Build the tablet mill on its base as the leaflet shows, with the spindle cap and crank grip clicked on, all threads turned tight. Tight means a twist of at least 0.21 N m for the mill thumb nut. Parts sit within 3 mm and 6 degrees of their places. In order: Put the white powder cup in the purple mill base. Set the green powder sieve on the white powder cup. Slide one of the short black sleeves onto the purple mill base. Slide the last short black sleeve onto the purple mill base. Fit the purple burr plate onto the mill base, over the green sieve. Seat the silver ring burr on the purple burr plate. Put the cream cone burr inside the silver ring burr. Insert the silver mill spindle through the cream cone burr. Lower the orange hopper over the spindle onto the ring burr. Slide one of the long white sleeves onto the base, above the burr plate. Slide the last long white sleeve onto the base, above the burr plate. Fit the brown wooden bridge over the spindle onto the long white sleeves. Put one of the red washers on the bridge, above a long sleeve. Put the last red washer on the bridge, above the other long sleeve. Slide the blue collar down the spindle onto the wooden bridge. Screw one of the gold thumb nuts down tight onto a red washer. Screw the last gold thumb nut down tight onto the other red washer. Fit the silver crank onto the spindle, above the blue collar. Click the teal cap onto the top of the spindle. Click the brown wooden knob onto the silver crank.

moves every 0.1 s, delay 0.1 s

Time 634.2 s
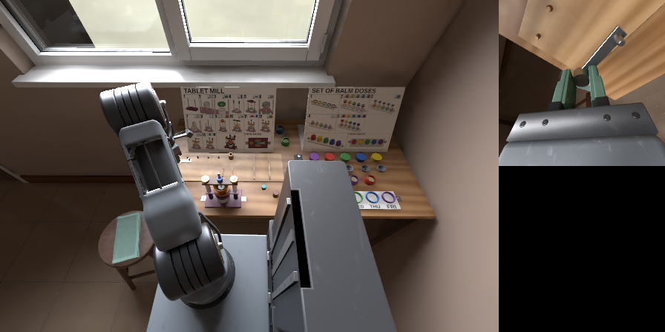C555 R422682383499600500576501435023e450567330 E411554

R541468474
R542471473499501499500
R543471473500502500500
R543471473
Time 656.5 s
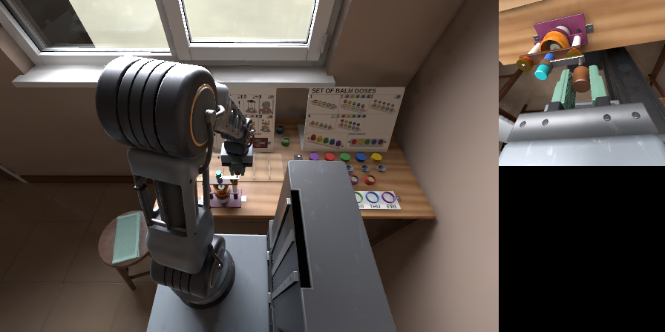C555 R493651351496600499600504501024e483538295 E411554

hold
hold
R499502500
R499505500500501500500
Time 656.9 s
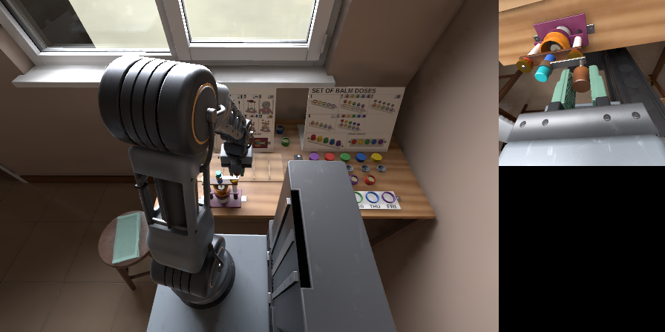C555 R493651351496600500600504501024e483538296 E411554

R499506500
R500506500
R500505500
R500505500
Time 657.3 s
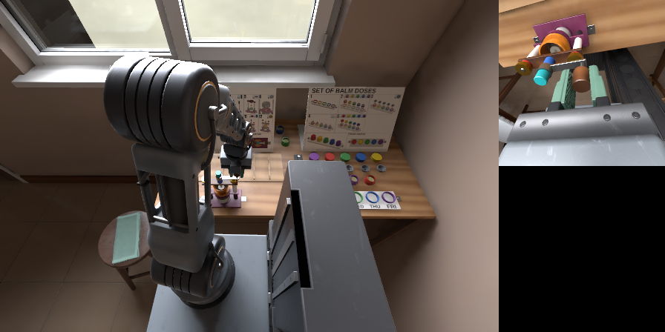C555 R493654351496600499600504500024e483539298 E411554

R500506500
R500506500
R500505500
R499505500
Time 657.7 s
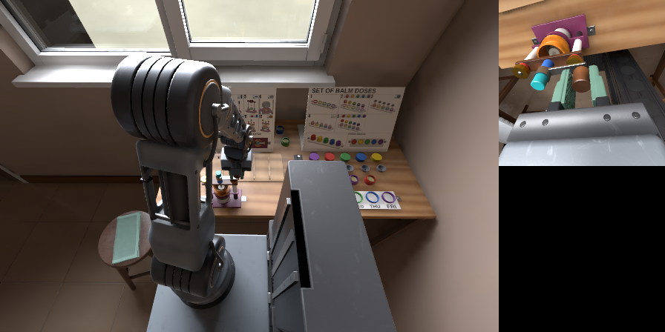C555 R493656351496600499600504500024e484540300 E411554

R499506499
R500506499
R500505500
R500505500
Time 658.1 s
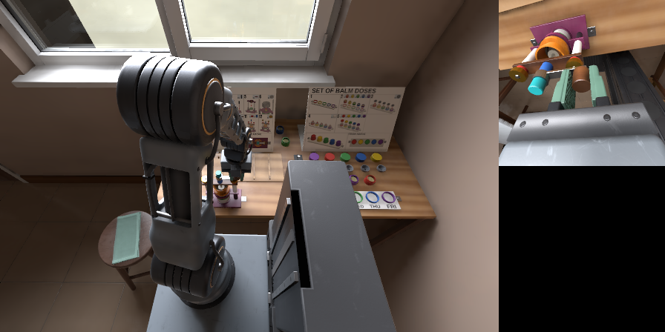C555 R493659351496600499600504500024e484541302 E411554

R500505500
R500500500
hold
hold
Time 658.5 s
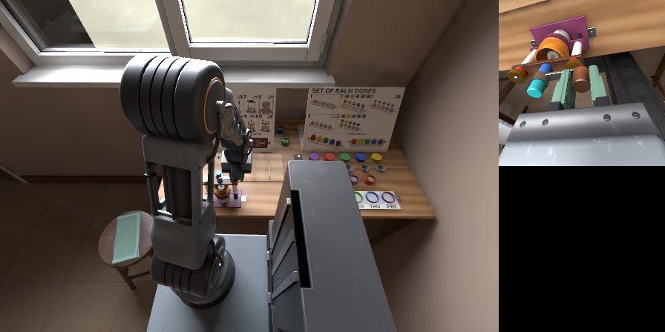C555 R493659351495600500600505500024e484541302 E411554

hold
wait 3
R499501500499499500500
R499503500
R499504500
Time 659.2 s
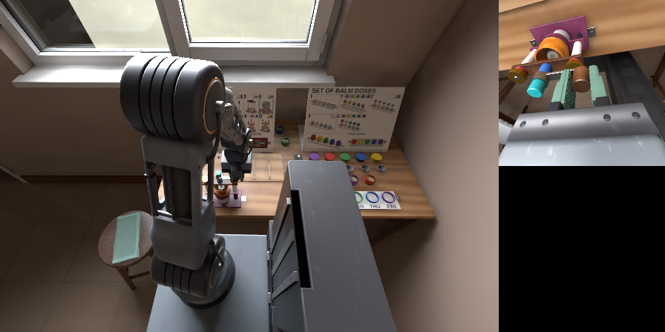C555 R493659351496600499600504500024e484541302 E411554

R499505500
R499507500
R499508500
R499508500
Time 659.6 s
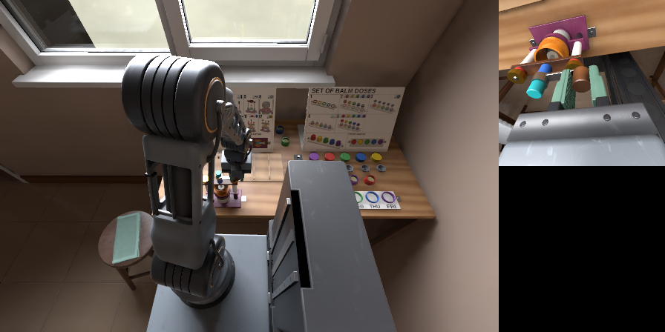C555 R492660351495600499600505501024e484541303 E411554

R500500501500500500500
R500500500
hold
hold
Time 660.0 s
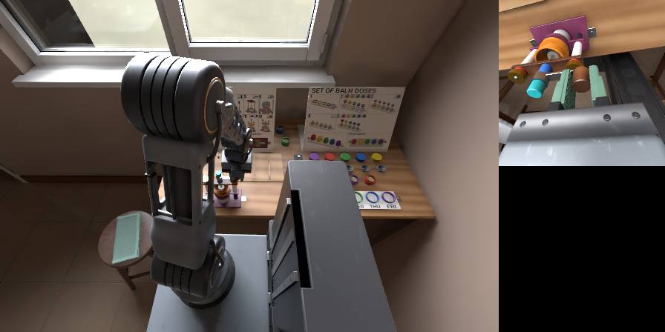C555 R493659351495600499600505501024e484541303 E411554

hold
hold
R499501500499500499518
hold
hold
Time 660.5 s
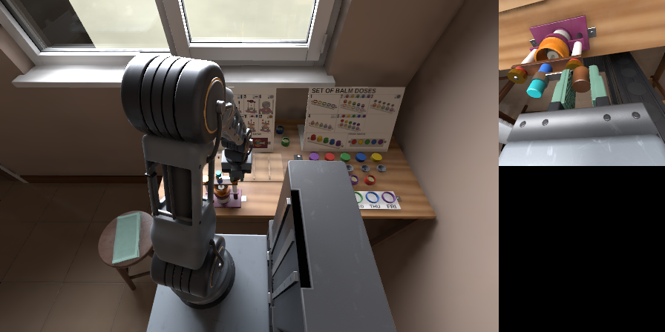C555 R492659351495600499600505501024e484541303 E411554

hold
R500500500
hold
R500500500500500500538
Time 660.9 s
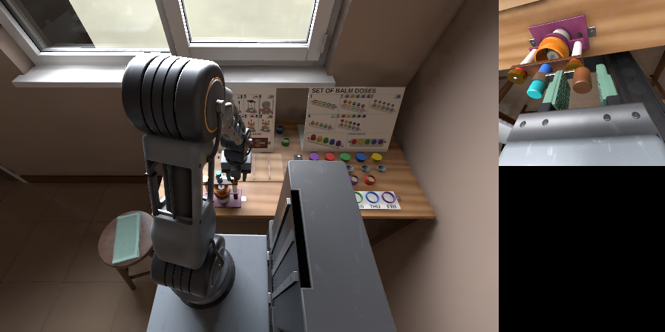C555 R492660351496600498600504501042e484541303 E411554

R500495500
R500486500
R500475498
R500467496
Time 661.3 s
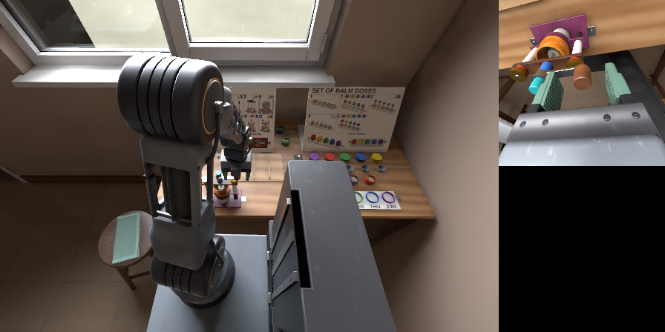C555 R492657351496600498600504501069e483540301 E411554

R500464491
R499466485
R499473484
R499481487
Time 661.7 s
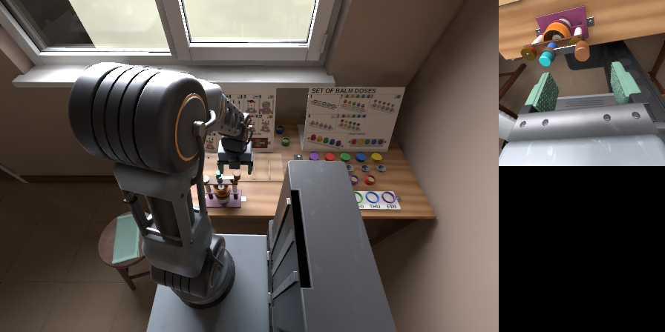C555 R492644348496600499600504501080e480536286 E411554

R500489493
hold
hold
hold
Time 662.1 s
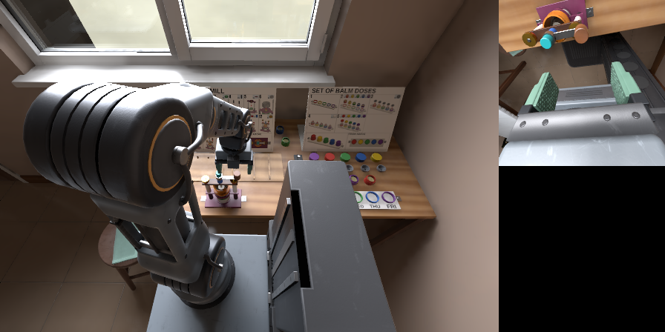C555 R492637344496600499600504501080e479535279 E411554

hold
hold
hold
hold
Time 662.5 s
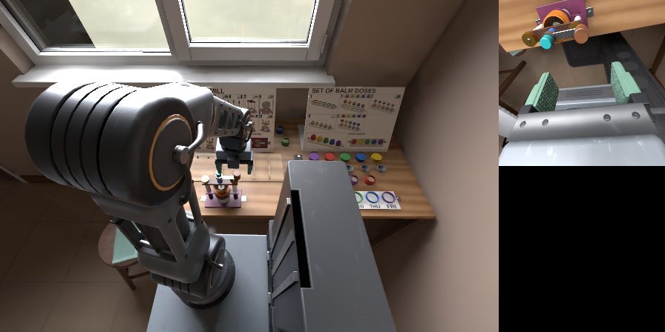C555 R492637344496600498600504501080e479535280 E411554

hold
hold
hold
hold
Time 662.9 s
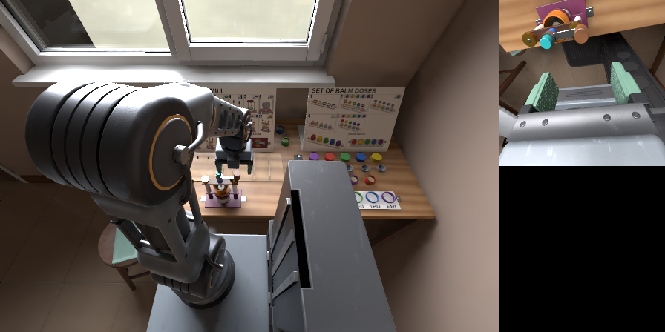C555 R492637344496600498600504501080e479535280 E411554

done
